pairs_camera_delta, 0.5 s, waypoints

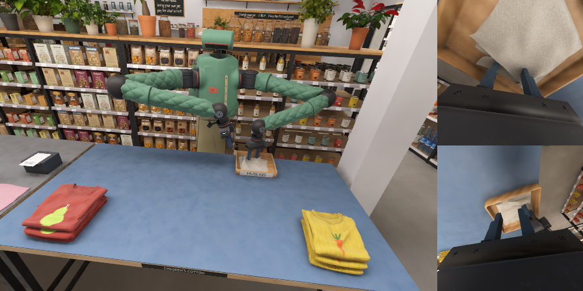R 67 -13 1158, 31 78 55, 11 -60 79, 34. L 214 74 1284, -8 87 48, -90 14 -41, 48. Base. Camera 711, 5 -87 -49

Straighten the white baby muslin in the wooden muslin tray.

R: position x=+0 y=+0 z=+1 rotation rx=+0.4 ry=+0.3 rz=+0.0 | L: position x=+3 y=-52 z=-29 rotation rx=-0.3 ry=+5.5 rz=+2.6 grip=+3 | base forward=+0 left=+0 turn_left=+0.0
